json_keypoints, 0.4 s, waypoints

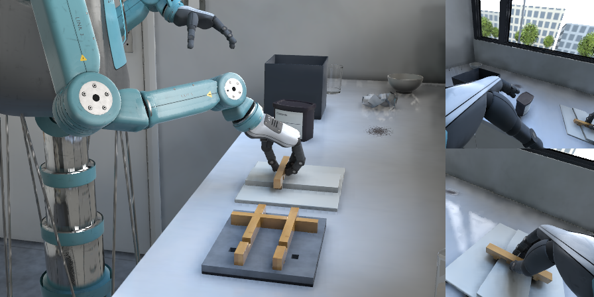R 469 -173 42, 14 38 -91, 94 -33 0, 11, tips 15 33 125, 21 59 126, 4 60 125. L 354 236 243, 23 -74 -63, -96 -29 -1, 96, tips 15 12 123, 21 -106 124, 4 -106 125. Base. Camera 221 -1400 472, 9 95 -30, 100 -10 0
{"right": {"points": [452.3, -218.4, 151.6, 453.9, -167.5, 41.9, 483.2, -177.9, 41.9], "thumb": [14.6, 33.4, 125.1], "index": [21.4, 59.0, 126.0], "middle": [4.2, 60.0, 125.4]}, "left": {"points": [326.5, 324.3, 319.1, 298.9, 218.8, 242.4, 409.9, 252.6, 243.9], "thumb": [15.2, 11.9, 123.1], "index": [21.2, -105.6, 124.3], "middle": [4.1, -106.2, 125.3]}, "base": [0.0, 0.0, 0.000]}

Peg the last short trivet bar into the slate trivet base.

{"right": {"points": [449.3, -221.8, 186.9, 457.7, -173.1, 77.2, 476.3, -180.4, 77.2], "thumb": [14.8, 37.1, 124.1], "index": [21.0, 55.9, 125.2], "middle": [4.3, 58.9, 124.9]}, "base": [-0.2, -0.2, 0.000]}
